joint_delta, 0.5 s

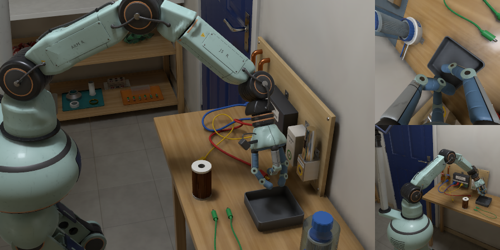R joints 28 49 75 -44 42 -81, 512 -435 101, -3 -57 -82, 8 82 -57, 25, tips 0 26 111, 15 9 147, -16 9 147. Torso joints 277. Base. Camera -37 -1307 920, 28 80 -53, 93 -35 -3

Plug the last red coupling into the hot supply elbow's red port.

R375430652306492715499t500500499i499500500m500500500 B500500500
